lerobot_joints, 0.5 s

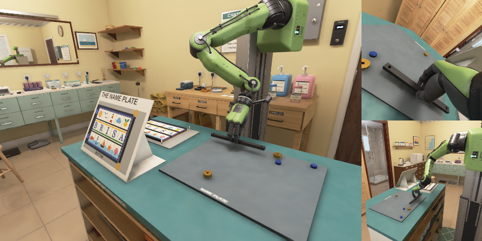R joints -54 59 121 -76 120, 181 -466 49, -6 -5 -100, 27 -96 3, 11, tips 15 34 124, 23 60 125, 6 60 125, -10 42 56. Torso joints 872. Base. Camera 652 -1024 367, -80 51 -32, 54 84 -3
{"j1.pos": -53.9, "j2.pos": 59.3, "j3.pos": 120.5, "j4.pos": -76.3, "j5.pos": 119.7, "grip.pos": 11, "thumb_x.pos": 14.9, "thumb_y.pos": 33.8, "thumb_z.pos": 124.0, "index_x.pos": 23.4, "index_y.pos": 59.5, "index_z.pos": 125.1, "middle_x.pos": 6.0, "middle_y.pos": 59.5, "middle_z.pos": 125.3, "ring_x.pos": -9.9, "ring_y.pos": 42.2, "ring_z.pos": 56.1, "t1.pos": 872.4, "forward.pos": 0.0, "left.pos": 0.0, "turn_left.pos": 0.0}

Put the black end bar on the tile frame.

{"j1.pos": -53.3, "j2.pos": 58.4, "j3.pos": 120.1, "j4.pos": -76.2, "j5.pos": 118.7, "grip.pos": 0, "thumb_x.pos": 17.0, "thumb_y.pos": 53.6, "thumb_z.pos": 116.7, "index_x.pos": 21.7, "index_y.pos": 49.0, "index_z.pos": 121.3, "middle_x.pos": 5.2, "middle_y.pos": 49.6, "middle_z.pos": 120.0, "ring_x.pos": -9.9, "ring_y.pos": 42.2, "ring_z.pos": 56.0, "t1.pos": 893.1, "forward.pos": 0.0, "left.pos": 0.0, "turn_left.pos": 0.0}
